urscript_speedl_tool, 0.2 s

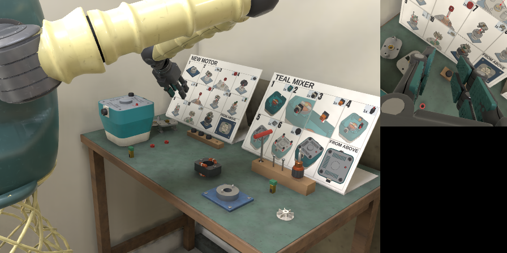R -42 391 1424, 33 72 61, 88 0 -48, 37. Camera 1383, 0 35 94, 100 0 0

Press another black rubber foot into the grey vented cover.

speedl(in_tool([-0.047, 0.210, 0.093, -0.09, -0.01, 0.11]), a=5)
rq_move(171)
